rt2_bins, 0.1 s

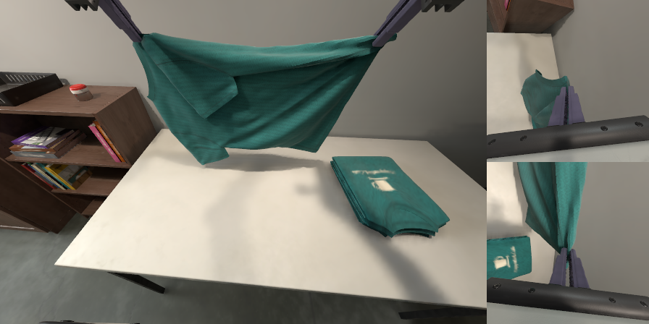R 672 -293 514, 65 -2 -76, 76 -1 65, 7. L 684 338 514, 64 -1 -77, 77 -2 64, 4. Base. Camera 152 6 574, 71 5 -70, 7 -100 0

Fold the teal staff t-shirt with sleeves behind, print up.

0 138 128 129 128 123 128 239 138 128 129 127 123 128 253 128 128 128
